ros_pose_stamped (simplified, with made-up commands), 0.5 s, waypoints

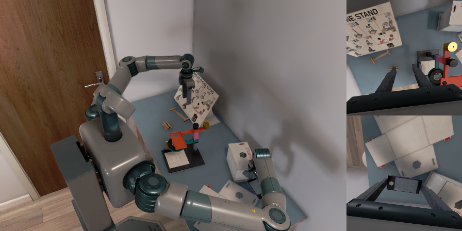R 632 -305 117, 11 -3 -99, 23 97 -1, 118. L 629 308 296, 0 0 -100, -26 -97 0, 57. Base. Camera -147 -739 1317, 41 63 -66, 83 -56 -2
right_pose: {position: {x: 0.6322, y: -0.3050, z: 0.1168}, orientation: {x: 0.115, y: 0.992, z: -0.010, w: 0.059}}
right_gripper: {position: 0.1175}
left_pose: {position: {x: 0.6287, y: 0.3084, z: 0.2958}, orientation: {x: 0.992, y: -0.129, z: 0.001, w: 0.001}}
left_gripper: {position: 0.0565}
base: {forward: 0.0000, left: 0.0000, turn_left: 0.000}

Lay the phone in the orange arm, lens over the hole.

right_pose: {position: {x: 0.5451, y: -0.1959, z: 0.1696}, orientation: {x: 0.122, y: 0.991, z: -0.009, w: 0.058}}
right_gripper: {position: 0.1097}
left_pose: {position: {x: 0.6298, y: 0.3564, z: 0.2863}, orientation: {x: 0.992, y: -0.129, z: 0.000, w: -0.002}}
